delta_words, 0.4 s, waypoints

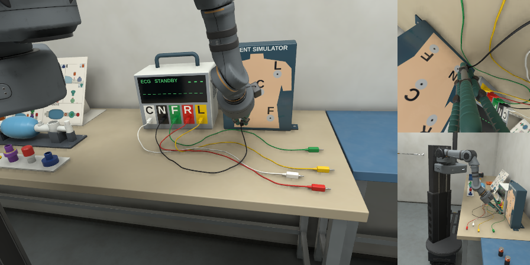R 115 365 845, 18 69 70, -17 72 -67, 15. Base. Camera 432, -4 43 90, 100 8 0

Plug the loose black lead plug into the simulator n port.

R left 1 down 1 away 9 ccw 1 close 15 B500500500
